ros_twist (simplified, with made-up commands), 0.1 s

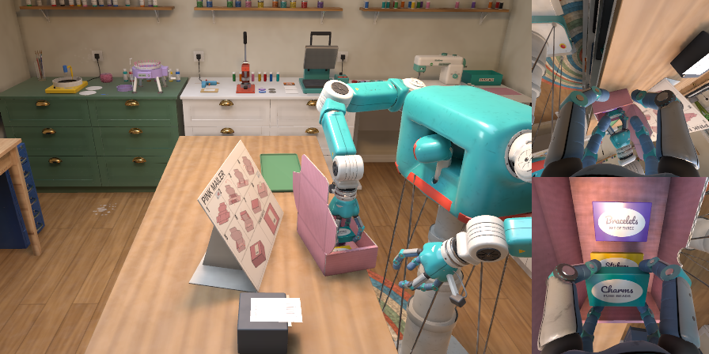R 412 40 79, -1 -1 -100, -71 70 -1, 70, tips 0 -42 123, 41 0 123, 0 41 123, -40 0 123. L 385 331 148, 32 -56 -77, 73 66 -17, 44, tips 0 29 123, 29 0 123, 0 -29 123, -29 0 123. Base. Camera 907 1010 773, -24 -87 -43, -97 26 1

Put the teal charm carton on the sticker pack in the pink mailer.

right_twist: {linear: {x: 0.003, y: 0.003, z: -0.110}, angular: {x: 0.00, y: 0.00, z: 0.00}}
right_gripper: {position: 0.055}
right_thumb: {thumb_x: 0.000, thumb_y: 0.000, thumb_z: 0.000}
right_index: {index_x: 0.000, index_y: 0.000, index_z: 0.000}
right_middle: {middle_x: 0.000, middle_y: 0.000, middle_z: 0.000}
right_ring: {ring_x: 0.000, ring_y: 0.000, ring_z: 0.000}
left_twist: {linear: {x: 0.000, y: 0.000, z: 0.000}, angular: {x: 0.00, y: 0.00, z: 0.00}}
left_gripper: {position: 0.044}
left_thumb: {thumb_x: 0.000, thumb_y: 0.000, thumb_z: 0.000}
left_index: {index_x: 0.000, index_y: 0.000, index_z: 0.000}
left_middle: {middle_x: 0.000, middle_y: 0.000, middle_z: 0.000}
left_ring: {ring_x: 0.000, ring_y: 0.000, ring_z: 0.000}
cmd_vel: {linear: {x: 0.000, y: 0.000}, angular: {z: 0.00}}
